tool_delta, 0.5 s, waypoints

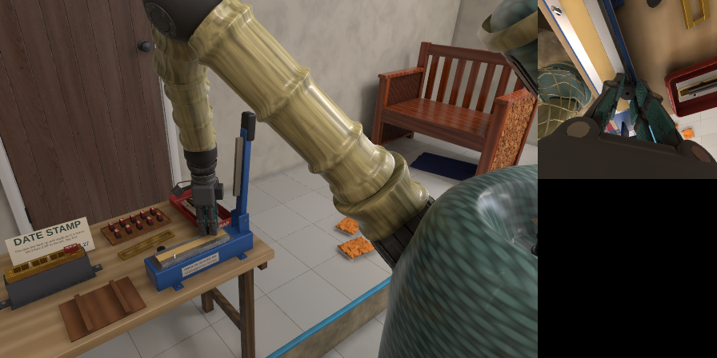R -168 600 868, 1 100 0, 0 0 100, 20. Base. Camera 695, 0 46 89, 100 0 0

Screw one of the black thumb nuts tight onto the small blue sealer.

R499501498499501604491 B500500500
